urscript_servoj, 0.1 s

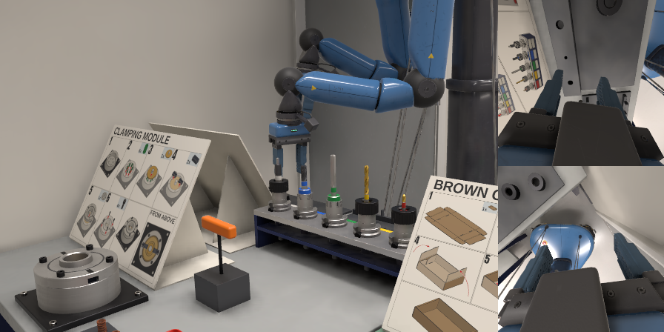R joints -8 -16 136 0 -109 -3, 348 -175 234, 18 3 -98, 20 -98 1, 94. L joints -8 -3 104 3 -99 -61, 421 153 127, 2 -6 -100, -94 -35 0, 52. Torso joints 784. Base. Camera 557 1497 427, -2 -98 -21, -100 3 -5
servoj([-0.1476, -0.2823, 2.3666, 0.0028, -1.9003, -0.0578]) # right
rq_move(0) # right
servoj([-0.1439, -0.0458, 1.8141, 0.0587, -1.7355, -1.0607]) # left
rq_move(113) # left
set_torso([0.784])
set_base([0.000, 0.000, 0.0000])

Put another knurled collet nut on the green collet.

servoj([-0.1464, -0.2825, 2.3664, 0.0040, -1.8999, -0.0587]) # right
servoj([-0.3091, 0.0094, 1.6846, 0.0356, -1.6638, -0.6724]) # left
set_base([0.000, 0.000, -0.0002])
